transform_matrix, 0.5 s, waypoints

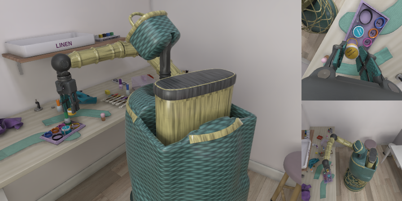R 458 310 122, 1 0 -100, 72 70 0, 38. Base. Camera -613 392 597, 81 -40 -42, -46 -89 -4
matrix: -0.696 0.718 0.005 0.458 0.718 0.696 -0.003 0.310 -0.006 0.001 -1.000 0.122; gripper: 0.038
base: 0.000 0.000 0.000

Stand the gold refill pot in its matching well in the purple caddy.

matrix: -0.696 0.718 0.004 0.460 0.718 0.696 -0.004 0.311 -0.006 0.000 -1.000 0.054; gripper: 0.033
